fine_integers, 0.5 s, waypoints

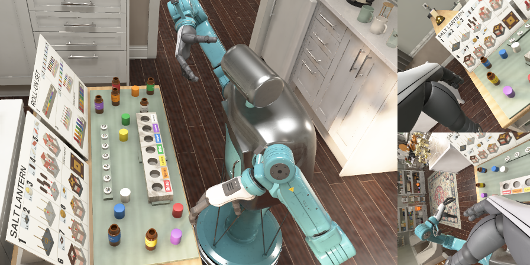R 365 47 462, -46 88 16, 49 40 -77, 96, tips 15 -12 123, 21 106 124, 4 106 125. L 387 415 247, 0 0 -100, -100 0 0, 96, tips 15 12 123, 21 -106 124, 4 -106 125. Base. Camera 642 880 996, -25 -69 -68, -97 22 13
36533,4711,46239,-11877,-7699,-1580,9600,1511,-1206,12307,2119,10569,12423,406,10638,12530,38718,41487,24708,22207,-22209,2,9600,1514,1195,12310,2121,-10564,12425,412,-10618,12530,0,0,0

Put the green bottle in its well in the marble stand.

46890,-3817,54239,-5862,4171,345,9600,1500,-1198,12309,2123,10560,12426,403,10630,12534,38697,41487,24741,22212,-22212,-6,9600,1514,1195,12310,2121,-10564,12425,412,-10618,12530,0,0,-1
